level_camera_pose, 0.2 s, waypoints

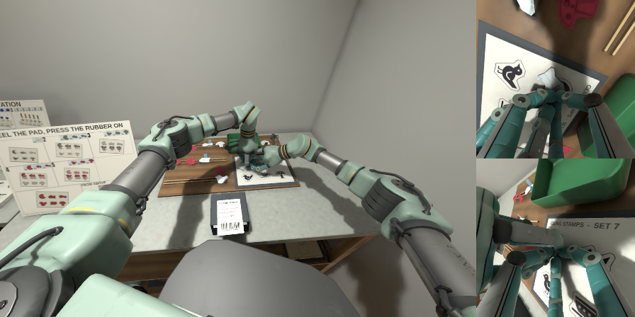R 62 498 522, -73 61 30, 57 79 -22, 11, tips 0 -14 146, 11 7 146, -12 7 146. L 38 507 533, 0 100 0, -85 0 53, 0, tips 0 8 143, 5 -3 142, -7 -3 143. Base. Camera 538, 0 67 74, 100 0 0
R516624381427561530557579478011t500500500i500500500m500500500 L509627383500600500415500553000t500500500i500500500m500500500 B500500500

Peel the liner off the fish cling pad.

R516624381426561530557579479012t500501500 L510627383500600500415500552001t500502502i501500501m501500500
